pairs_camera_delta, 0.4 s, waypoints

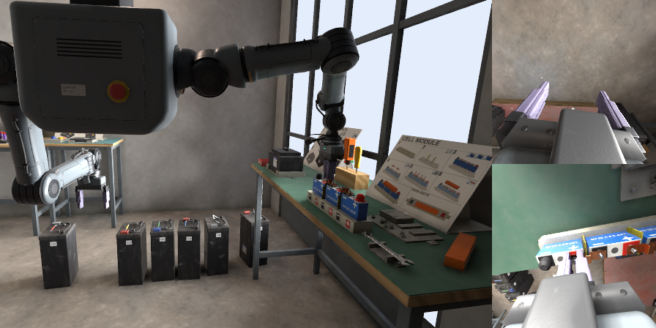R 309 49 1102, -4 98 19, 20 19 -96, 12. L -643 173 1242, -3 98 19, 100 2 7, 94. Base. Camera 1175, 3 -98 -19

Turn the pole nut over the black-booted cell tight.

R: position x=+0 y=-1 z=+0 rotation rx=-0.4 ry=+0.0 rz=+0.0 grip=+15 | L: position x=+0 y=+0 z=+0 | base forward=+0 left=+0 turn_left=+0.0
